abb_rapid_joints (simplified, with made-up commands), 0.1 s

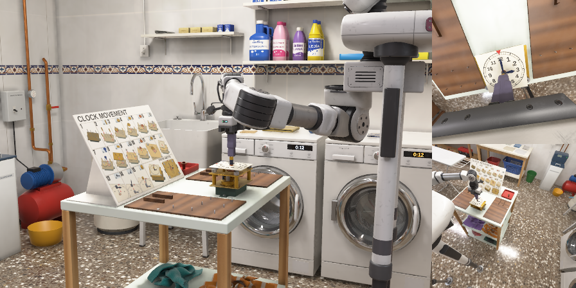R joints -64 98 75 129 74 96 115, 598 -8 126, 0 0 -100, -3 -100 0, 0. Torso joints 624. Base. Camera 53 1456 403, 37 -91 -16, -93 -38 0
MoveAbsJ [-64.5,98.4,74.9,128.8,74.1,96.1,115.4], v10, fine, tool0;
g_MoveTo 0.0;
Set_torso [623.6];
Set_base [0.0,0.0,0.0];

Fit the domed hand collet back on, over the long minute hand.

MoveAbsJ [-64.5,98.5,74.8,128.7,73.7,96.3,115.4], v10, fine, tool0;
Set_base [0.0,-0.2,0.0];
